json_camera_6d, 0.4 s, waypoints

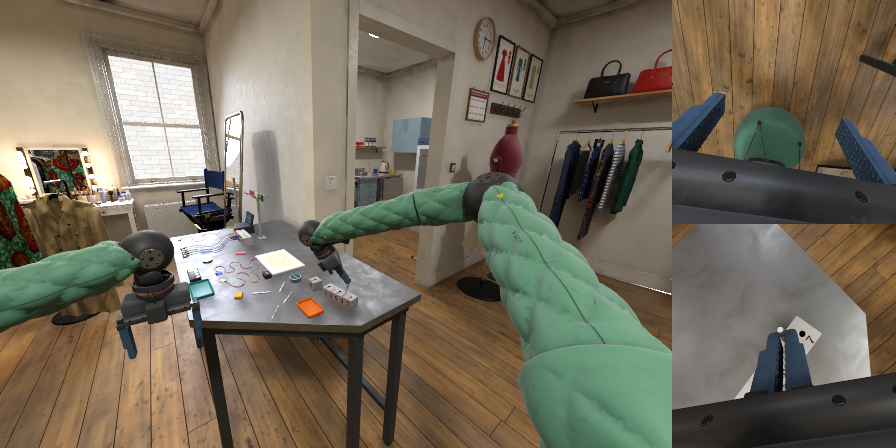R 37 192 864, 56 78 30, 12 28 -95, 5. L -368 255 541, 0 96 29, 87 -14 47, 110. Camera 534, 0 -96 -29
{"right": {"position": [0.037, 0.192, 0.864], "rotation": [0.823, -0.564, -0.065, 0.118, 0.281, -0.952], "gripper": 0.005}, "left": {"position": [-0.368, 0.255, 0.541], "rotation": [-0.489, -0.252, 0.835, 0.872, -0.136, 0.470], "gripper": 0.110}}

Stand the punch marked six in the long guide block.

{"right": {"position": [0.036, 0.194, 0.865], "rotation": [0.809, -0.583, -0.075, 0.118, 0.286, -0.951], "gripper": 0.000}, "left": {"position": [-0.368, 0.255, 0.541], "rotation": [-0.489, -0.253, 0.835, 0.872, -0.137, 0.470], "gripper": 0.110}}
